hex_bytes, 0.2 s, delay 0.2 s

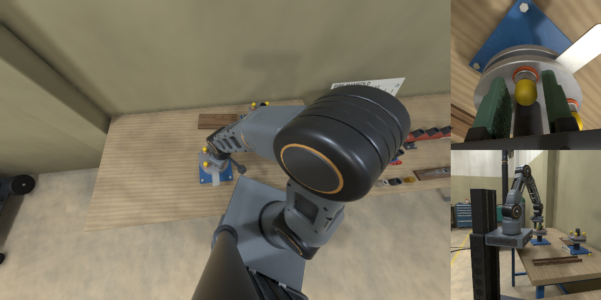R -14 610 229, 0 100 0, -52 0 -86, 33. Base. Head 22 65. Camera 1589, 0 91 42, 100 0 0

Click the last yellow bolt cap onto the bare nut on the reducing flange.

8027EF700800800800A5D800800800800800
